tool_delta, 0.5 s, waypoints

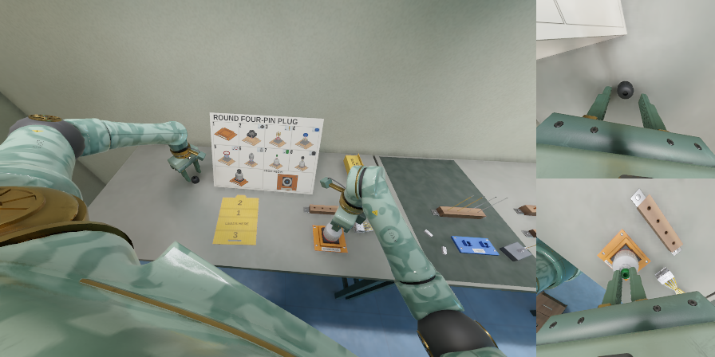R 215 518 244, 0 100 0, 57 0 82, 14. L -319 574 498, 0 100 -1, -53 -1 -85, 48. Base. Head 28 50. Camera 621, 0 77 64, 100 0 0

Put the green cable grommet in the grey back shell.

R500500500500500500516 L497500531 B500500500
